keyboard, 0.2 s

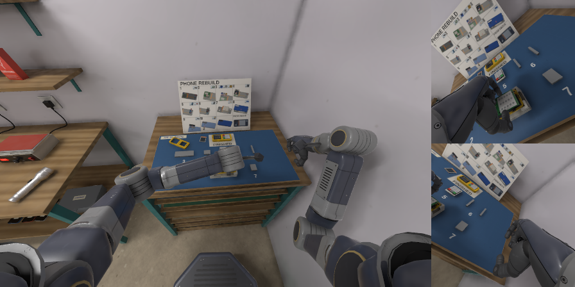R 309 460 362, -1 100 0, -8 0 100, 25, tips 17 19 107, 16 75 107, 6 43 74, -10 40 66, -21 39 60. L 52 549 376, 0 100 0, 8 0 -100, 22, tips 16 -21 107, 17 -72 108, 7 -44 64, -10 -42 58, -22 -41 52. Base. Camera 606, 0 72 69, 100 0 0

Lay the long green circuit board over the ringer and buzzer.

L> f4 x15
